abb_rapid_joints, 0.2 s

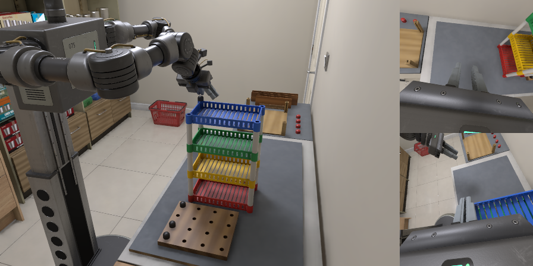R joints 93 19 -84 96 -51 8 -93, 549 65 418, 6 71 -70, 100 -9 -1, 2. L joints 89 73 -107 122 -31 -29 -74, 546 381 291, 68 -19 -71, -26 -96 0, 24. Torso joints 929. Base. Camera 788 -986 781, -20 87 -45, 98 22 -1
T_ROB_R: MoveAbsJ [92.5,18.9,-84.4,95.8,-50.8,7.8,-93.1], vmax, fine, tool0;
T_ROB_R: g_MoveTo 2.4;
T_ROB_L: MoveAbsJ [88.7,73.4,-107.1,121.5,-31.0,-29.0,-73.8], vmax, fine, tool0;
T_ROB_L: g_MoveTo 24.3;
Set_torso [929.1];
Set_base [0.0,0.0,0.0];

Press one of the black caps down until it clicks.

T_ROB_R: MoveAbsJ [93.4,22.6,-82.9,103.1,-52.0,5.3,-88.6], vmax, fine, tool0;
T_ROB_R: g_MoveTo 38.4;
T_ROB_L: MoveAbsJ [88.8,73.5,-107.1,122.0,-31.2,-29.3,-73.6], vmax, fine, tool0;
